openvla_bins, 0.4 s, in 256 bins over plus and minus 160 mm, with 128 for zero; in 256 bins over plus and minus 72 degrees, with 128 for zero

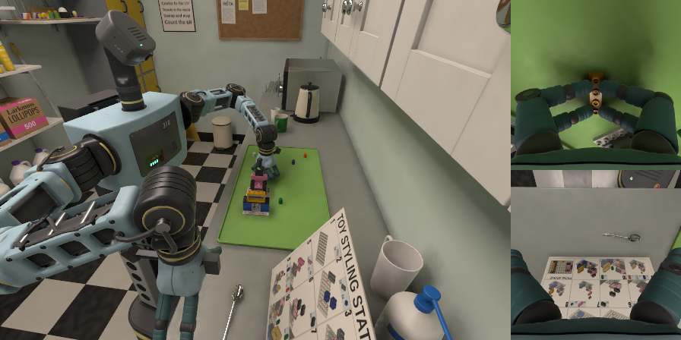R -104 222 415, 0 83 55, 12 -55 83, 112, tips 19 -95 113, 19 94 113, -19 94 113, -19 -94 113. L 45 40 1087, 0 83 55, 71 39 -59, 5, tips 19 11 109, 19 -11 109, -19 -11 109, -19 11 109. Base. Camera 636, 0 -83 -55

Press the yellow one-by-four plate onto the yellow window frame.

128 128 128 128 128 128 255 128 128 128 128 128 128 128 128 128 128 128 128 127 92 96 128 131 130 0 128 128 128 128 128 128 128 128 128 128 128 128 128 128 128
